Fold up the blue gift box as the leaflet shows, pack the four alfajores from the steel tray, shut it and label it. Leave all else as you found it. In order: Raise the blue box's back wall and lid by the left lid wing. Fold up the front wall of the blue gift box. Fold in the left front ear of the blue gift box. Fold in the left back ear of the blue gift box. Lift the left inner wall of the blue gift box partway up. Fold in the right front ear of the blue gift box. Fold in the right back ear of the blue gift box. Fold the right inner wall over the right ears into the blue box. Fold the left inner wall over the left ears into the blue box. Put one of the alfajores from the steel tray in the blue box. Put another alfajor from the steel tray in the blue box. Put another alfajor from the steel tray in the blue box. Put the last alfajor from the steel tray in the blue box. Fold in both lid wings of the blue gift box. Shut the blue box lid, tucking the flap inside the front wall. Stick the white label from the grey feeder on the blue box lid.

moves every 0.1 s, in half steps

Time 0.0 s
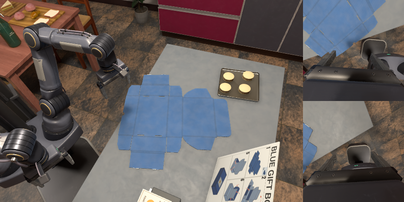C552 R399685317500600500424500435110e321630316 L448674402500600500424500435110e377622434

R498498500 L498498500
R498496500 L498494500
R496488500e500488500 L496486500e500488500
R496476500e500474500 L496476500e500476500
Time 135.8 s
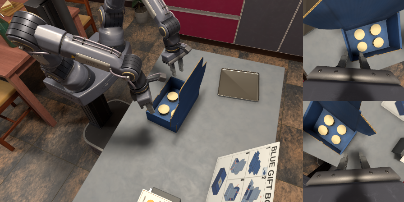C552 R486677377520598501520497402035e404585386 L517687436513598485419501441034e470582493

R508484500500470500500 L538460542502538498500
R508484496500472500500 L537464538502538498500
R512484492502472500500 L535466531502538498500
R518486489502468500500 L531468523500538500500
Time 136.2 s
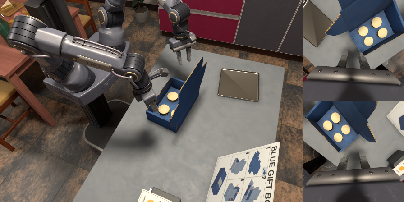C552 R488674376519598506541497409035e405587383 L526679444510598483406503467034e474582503

R523486485502466500500 L528472511500538500500
R527484483504466500500 L526474503500538500500
R529486481504464500500 L524476495500536500500
R533486475504464498500 L526478491498536502500
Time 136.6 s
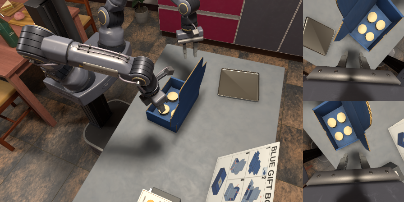C552 R493671373517598512561499421035e410592378 L531674445505598481400503491034e478584506

R535486471506464498500 L529480487498536502500
R537488471506464498500 L533482485498536502500e531526481
R537490469506464496500 L535484481498536504500e537532475
R527494475504474498500 L537486477496534504500e543538474
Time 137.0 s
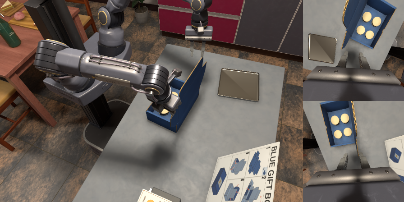C552 R503668366513597522582502443035e420602374 L539670441496598479402501522034e485589503

R511496486502488498500 L539488476496536506500
L535492477496532504500
R498498502 L527496483496522504500
L514496491496512502500
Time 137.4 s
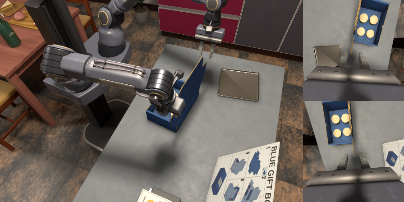C552 R505668364512596523585502448035e422604373 L547668436487597478410498543034e494598498

L506498496498506500500
hold
hold
R500522508 L492522496500500500500
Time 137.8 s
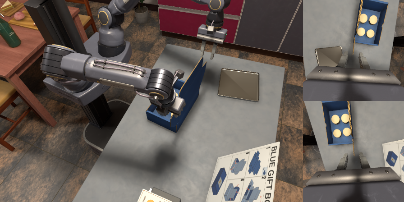C552 R505668364513596523585502448035e422604373 L548668436487597478411498546034e495600497

R503546514 L488546490500502500500
R505556514 L489556486
R506550512 L490550488500502500500
R502528510 L492528494
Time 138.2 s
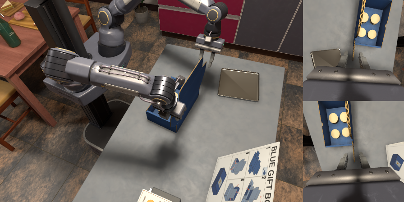C552 R506679367512596523585502448035e424607372 L546679433486597478412498547034e496602495

L496508500
R498498502
R498498502500500500465 L498498502500500500466
hold
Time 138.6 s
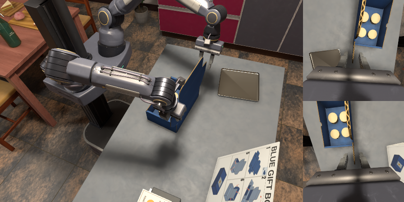C552 R506680367512596523585502448035e424607372 L546680432486597478412498547034e497603495

hold
hold
hold
hold
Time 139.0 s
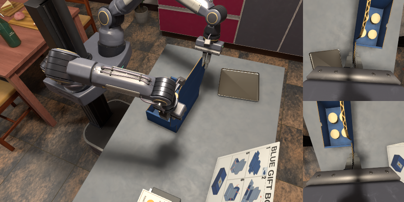C552 R506680367512596523585502448002e424607372 L546680432486597478412498547003e497603495

hold
hold
hold
Le510510508
Le519518521
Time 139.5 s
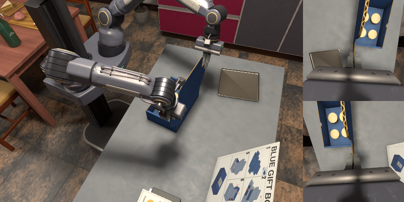C552 R506680367512596523585502447002e424607372 L546680432486597478412498547002e497603496

Le525522527
Le527526527
Le525528527
Le525532525
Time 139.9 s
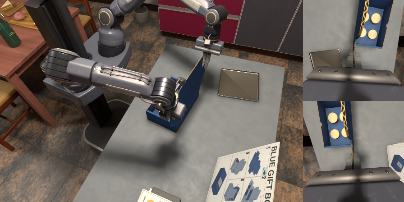C552 R506680367512596523585502447002e424607372 L546680432486597478412498547002e502607502

R498498500 Le525534523
Le525536521
Le523538521
Le523538519
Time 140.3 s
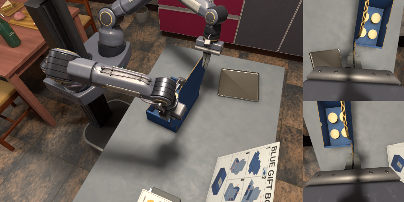C552 R506680367512596523585502448002e424607372 L546680432486597479412498547002e507614508

Le523542517
Le521546515
Le522548509
R496498502500506500500 L494498502498492500500e513532517
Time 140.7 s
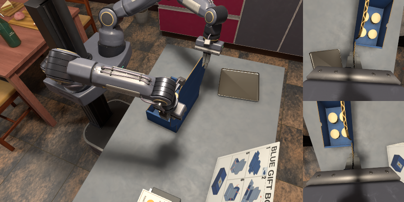C552 R506680367512597523585502448002e424607372 L546680432486597479412498547002e511623511

R492498506500514500500 L488498506498476498500e503502524
R488498510498524500500 L480498507498464498500e495484530
R484498511498532500500 L478498507498460498500
R483498513498536500500 L482498505498468500500
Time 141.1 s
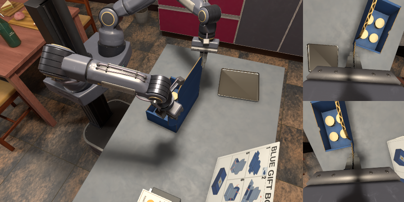C552 R504680369517597520575501434002e420603373 L543680434493597476403500526002e510621518

R485498513500538500500 L488498504498482500500
R487498513500538500500 L492498502498488500500
R489498514500538500500 L494498502498486500500
R489498514500536498500 L490498502498480500500
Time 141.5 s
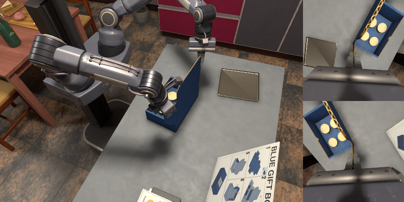C552 R502680371522596514554500416002e416597376 L541680434497597475401500513002e509618520

R491500514498536498500 L486500501498472498500
R492498512498532498500 L484500501498466498500
R493498514500530498500 L482500501498462498500
R493500514500532498500 L482500501498460498500
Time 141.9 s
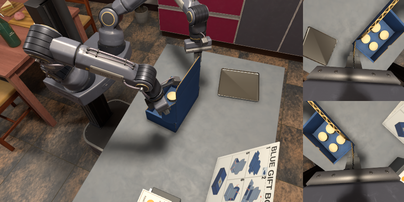C552 R500680374527596507531498405002e413592381 L538680434505596473401502488002e506612522

R493500514500534498500 L482500501496462498500e486478503
R491500516498534496500 L482500501496462498500e486480501
R491500516498534496500 L482500499494464498500
R493500516500536496500 L482500499494464496500
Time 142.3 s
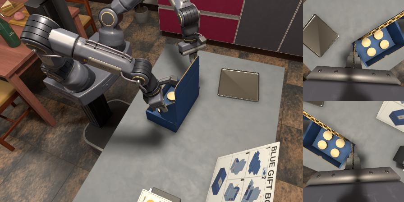C552 R499681377531595499506497400002e412588386 L535681434514595473408503461002e502607522

R493502516500538494500 L480502497494462496500
R491502518498536492500 L480502497492464494500
R491502518498536492500 L480502497492464494500
R493502518500536492500 L482502497490464494500
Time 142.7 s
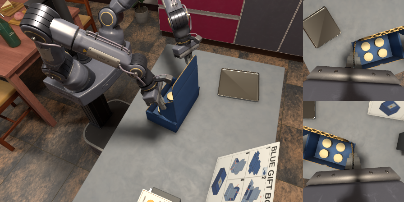C552 R498681380535593489479496402002e412583394 L531681434525593474423504437002e497600520

R495504518500536490500 L482504497490464494500
R493504518500536488500 L482504497488464494500e487482485
R493506518499536486500 L482506497486466491500
R491510518497532484500 L482508501484470489500
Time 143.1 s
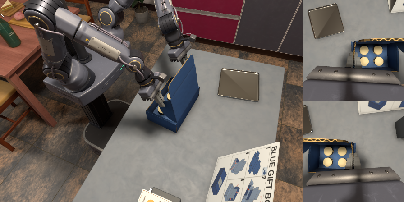C552 R497683384539589478453499412002e414580404 L527683433537590475442501419002e493595516

R487512519495528480500 L478512503483472485500
R483514517493522478500e520494591 L478514505483478483500
R483518515493514480500 L480514507483486481500
R481522513493508480500 L482514509485490481500
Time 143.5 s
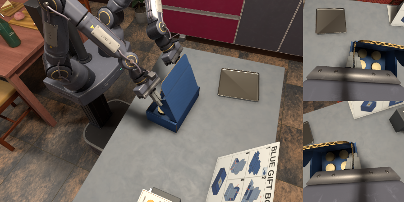C552 R495686387550580467441504420002e419578425 L523686433552581471455497411002e489592513

R481522513491506482500 L484516509485494481500
R482522511489506480500e561586679 L484520511485496479500
R482524509487504477500e554602646 L484520511485498477500
R484528507485502475500e547614616 L484524509485498475500e543544480
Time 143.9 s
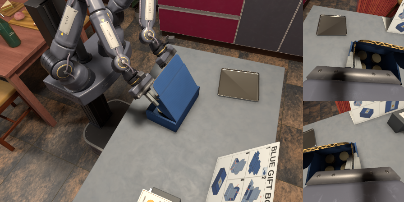C552 R491690390561568459439507421002e430595465 L520690436565567463456493410002e491594510

R482532505483502471500 L484528507483498471500e553562468
R484530505483502471500 L484528507483500473500e550568460
R486526503485500477500 L488524506487500477500
R490518500491500486500 L492514502490498488500
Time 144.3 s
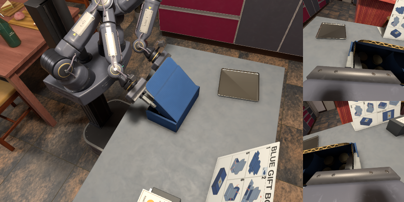C552 R489695392572550452441509420002e437625485 L517695437575550457455491411002e502608502

L494504500496498496500
R496502498500502498500
L498498500
hold
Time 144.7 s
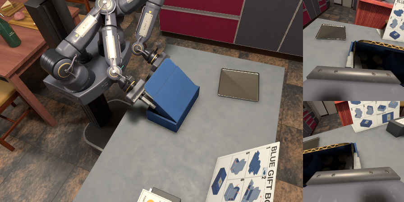C552 R488696392574546451441509420002e437629487 L516697437578545456455491411002e503610501

L498498500502500500520
L500498502502502500500
L500498502504504500500
L496498504504504498500
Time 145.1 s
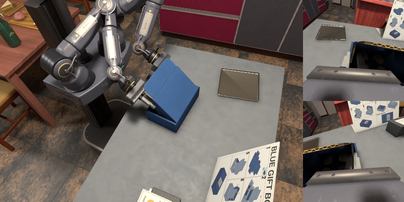C552 R488696392574545450441509420002e437629487 L517697438577545455453493412022e503609502

R498500500 L492496508506504496500
L475486519506506496500
L455472532506508496478
L461470532510508494500
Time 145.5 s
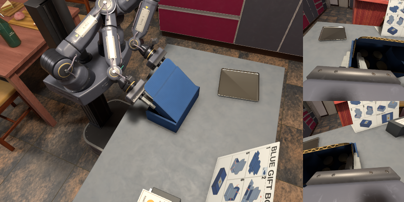C552 R488696392574545450441509420002e437629487 L510693443576545453448498414022e501606503

L487478527516508495500
L513486531524508497500
L526490539530508499500
L532492545534508501500
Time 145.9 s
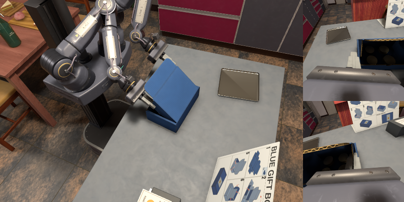C552 R488696392574545450441509420002e437629487 L514690451574553458443515419000e494596512

L534494545536508503500
L534496541538508506500
L531498535538510506500
L525500521536514507500
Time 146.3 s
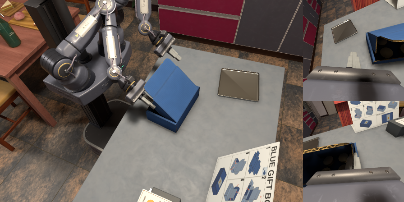C552 R488696392574545450441509420002e437629487 L521690459569566469437534431000e483587520

L520502509532516509500
L520504495530518511500
L524506489530520511500
L531508483527522513500
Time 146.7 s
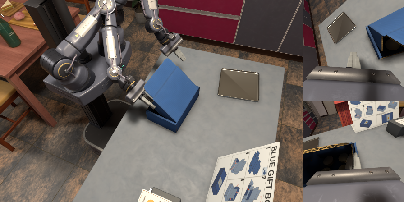C552 R488696392574545450441509420002e437629487 L526691459560576475426541446000e479584519

L535510479527522513500
L539510476525524513500
L539512474523526515500
L539512476521526515500
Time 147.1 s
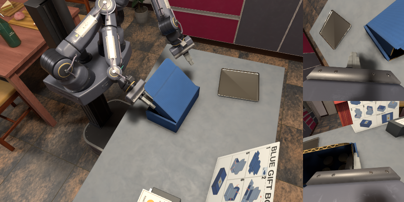C552 R488696392574545450441509420002e437629487 L536694453546587482413540471000e483587513

L539512476521526515500
L539514474521528517500
L533514475519530517500
L527514473515532517500
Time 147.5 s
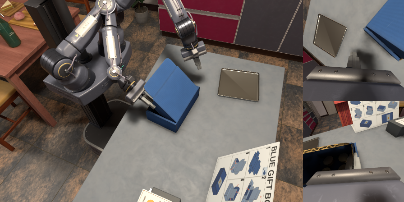C552 R488696392574545450441509420002e437629487 L544697448533594487406532492000e494597512

L523514469513532517500
L520516459511532516500e547564480
L514516451507532516500
L505510466504522512500
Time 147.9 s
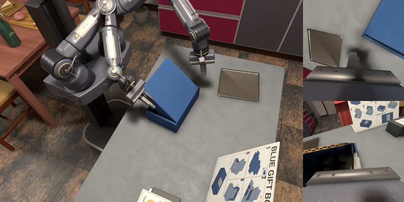C552 R488696392574545450441509420002e437629487 L549701438515598488403517520000e504609508

L501502486
hold
hold
hold
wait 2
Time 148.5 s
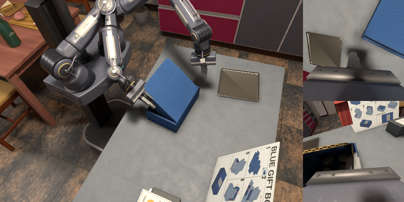C552 R488696392574545450441509420002e437629487 L550701438514598488404517521000e505612507

L498498498
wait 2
L497508472502514508500
L494516444501528516500
L489522431501530518500
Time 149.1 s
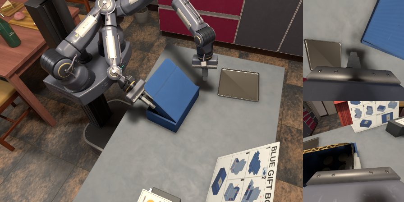C552 R488696392574545450441509420002e437629487 L549703432507599488406510531000e508618502

L481520435499526514500
L467520435498522510500
L455520430496518508500
L447522424496514508500
